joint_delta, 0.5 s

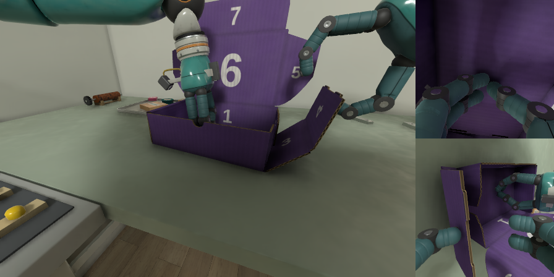R joints 83 79 -55 124 102 -45 -18, 463 -80 918, 16 70 -70, 15 68 72, 49, tips 0 -34 131, 12 33 132, -12 33 132. L joints 93 55 -64 102 89 -81 -118, 493 89 822, -4 -20 -98, 100 -8 -2, 0, tips 0 11 146, 12 -3 146, -12 -8 147. Torso joints 396. Base. Head 13 25. Camera 186 21 954, 88 20 -42, 23 -97 0

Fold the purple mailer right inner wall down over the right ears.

R328656526528650575242499t500500499i500500499m500500500 L492496495493496507494508t500504502i500492504m500500500 T501 B500500500
